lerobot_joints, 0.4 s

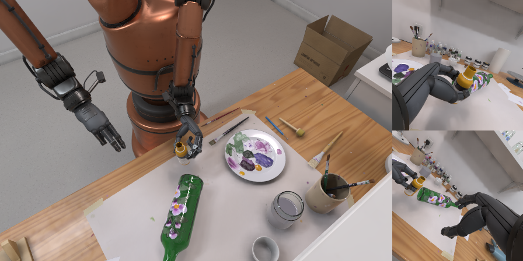R joints 50 35 6 127 -51 -41 -3, 428 -344 941, 32 13 -94, 94 6 33, 60, tips 13 3 104, 20 76 106, 5 76 105, -9 34 56. L joints -33 96 -8 88 12 -72 63, 514 -194 852, 45 -82 -35, -89 -45 -9, 28, tips 13 -19 104, 20 -59 105, 6 -60 105, -8 -35 47. Torso joints 202. Camera 841 -376 1490, -47 33 -82, 57 82 0
{"right_j1.pos": 50.2, "right_j2.pos": 35.0, "right_j3.pos": 6.0, "right_j4.pos": 127.4, "right_j5.pos": -51.3, "right_j6.pos": -40.8, "right_j7.pos": -3.1, "right_grip.pos": 75, "right_thumb_x.pos": 12.5, "right_thumb_y.pos": 2.7, "right_thumb_z.pos": 104.4, "right_index_x.pos": 19.8, "right_index_y.pos": 75.7, "right_index_z.pos": 105.6, "right_middle_x.pos": 5.2, "right_middle_y.pos": 75.6, "right_middle_z.pos": 105.3, "right_ring_x.pos": -8.6, "right_ring_y.pos": 33.7, "right_ring_z.pos": 55.9, "left_j1.pos": -32.8, "left_j2.pos": 95.8, "left_j3.pos": -8.3, "left_j4.pos": 88.4, "left_j5.pos": 12.3, "left_j6.pos": -72.2, "left_j7.pos": 63.2, "left_grip.pos": 35, "left_thumb_x.pos": 12.6, "left_thumb_y.pos": -18.9, "left_thumb_z.pos": 104.4, "left_index_x.pos": 19.6, "left_index_y.pos": -59.4, "left_index_z.pos": 105.1, "left_middle_x.pos": 5.7, "left_middle_y.pos": -59.7, "left_middle_z.pos": 105.0, "left_ring_x.pos": -8.3, "left_ring_y.pos": -35.5, "left_ring_z.pos": 47.1, "t1.pos": 201.9}

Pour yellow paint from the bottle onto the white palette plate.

{"right_j1.pos": 42.1, "right_j2.pos": 37.1, "right_j3.pos": 4.5, "right_j4.pos": 128.2, "right_j5.pos": -50.5, "right_j6.pos": -37.6, "right_j7.pos": -15.3, "right_grip.pos": 75, "right_thumb_x.pos": 12.7, "right_thumb_y.pos": 3.4, "right_thumb_z.pos": 104.1, "right_index_x.pos": 19.7, "right_index_y.pos": 75.1, "right_index_z.pos": 105.6, "right_middle_x.pos": 5.1, "right_middle_y.pos": 76.1, "right_middle_z.pos": 105.4, "right_ring_x.pos": -8.6, "right_ring_y.pos": 34.4, "right_ring_z.pos": 55.4, "left_j1.pos": -27.4, "left_j2.pos": 91.4, "left_j3.pos": -17.4, "left_j4.pos": 95.7, "left_j5.pos": 4.2, "left_j6.pos": -74.8, "left_j7.pos": 66.1, "left_grip.pos": 17, "left_thumb_x.pos": 14.4, "left_thumb_y.pos": -35.0, "left_thumb_z.pos": 100.2, "left_index_x.pos": 18.6, "left_index_y.pos": -50.9, "left_index_z.pos": 103.0, "left_middle_x.pos": 5.3, "left_middle_y.pos": -51.2, "left_middle_z.pos": 102.3, "left_ring_x.pos": -8.3, "left_ring_y.pos": -36.0, "left_ring_z.pos": 47.2, "t1.pos": 203.0}
